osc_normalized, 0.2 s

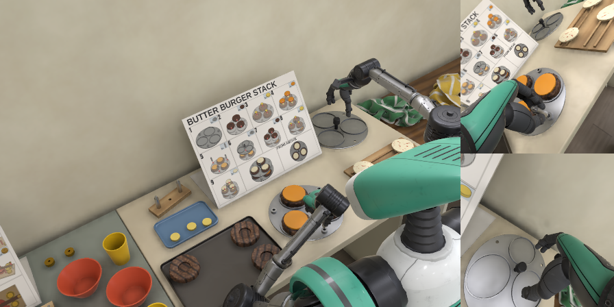R 755 -358 98, 0 -1 -100, 100 -1 0, 80, tips 15 -1 124, 23 94 125, 7 94 125, -10 40 66, -21 39 60. L 390 -28 59, 2 -2 -100, -94 34 -2, 5, tips 15 -36 124, 24 -56 126, 6 -56 124, -10 -43 56, -22 -42 51. Base. Camera -290 501 1038, 71 -29 -64, -46 -88 -11

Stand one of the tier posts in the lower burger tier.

[0.000, 0.000, 0.000, 0.000, 0.000, 0.000, -0.68, 0.000, 0.000, 0.000, 0.000, 0.000, 0.000, 0.000, 0.000, 0.000, 0.000, 0.000, 0.000, 0.000, 0.000, 0.000, 0.001, 0.005, -0.029, -0.009, -0.007, 0.000, 1.00, 0.000, 0.000, 0.000, 0.000, 0.000, 0.000, 0.000, 0.000, 0.000, 0.000, 0.000, 0.000, 0.000, 0.000, 0.000, 0.000, 0.000, 0.000]
